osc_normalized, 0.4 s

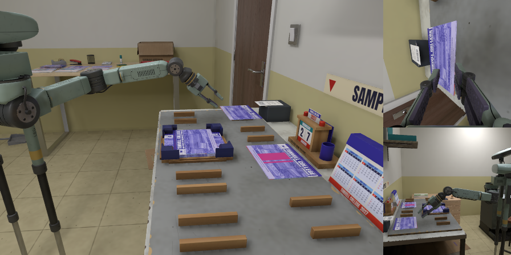R 782 552 957, 70 30 -64, -59 -25 -77, 29. Base. Camera 1008 -608 1275, -27 89 -36, 96 29 0

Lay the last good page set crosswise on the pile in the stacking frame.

[0.103, 0.042, -0.168, 0.000, 0.000, 0.000, 0.51, 0.000, 0.000, 0.000]
